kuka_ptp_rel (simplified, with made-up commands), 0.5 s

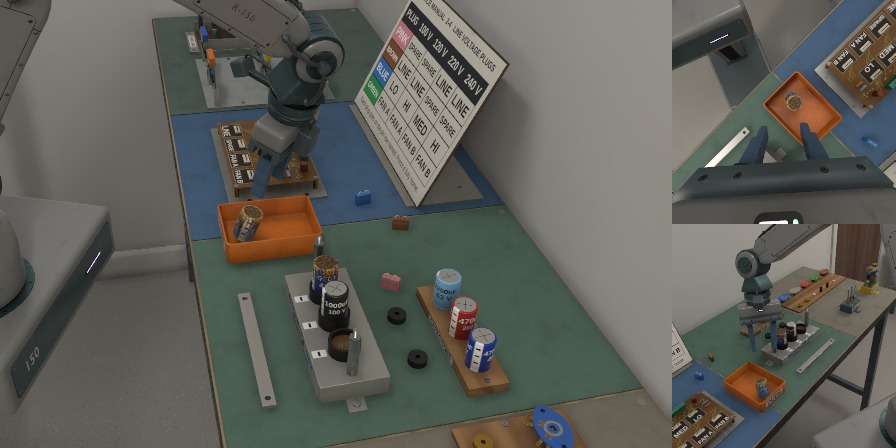R joints 7 26 39 109 -5 62 51, 424 206 994, -26 8 -96, 30 95 0, 46. Torso joints 515. Base. Camera 620 -697 1592, -8 80 -59, 99 14 4

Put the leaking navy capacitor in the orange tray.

PTP_REL {A1 -0.73, A2 -1.64, A3 -12.58, A4 -1.29, A5 -4.83, A6 -8.30, A7 29.65}
